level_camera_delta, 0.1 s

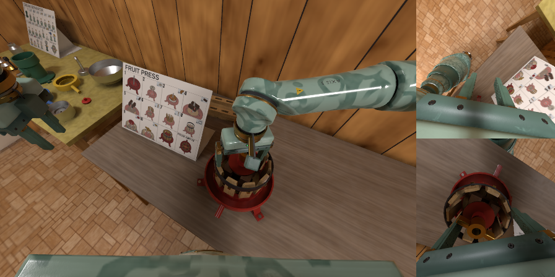R 89 412 239, -1 100 1, -99 0 -16, 110. L -364 309 240, -1 100 1, 2 -1 100, 40. Base. Camera 630, 0 80 61, 100 0 0

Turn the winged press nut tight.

R472501472499500500500 L500500500 B500500500
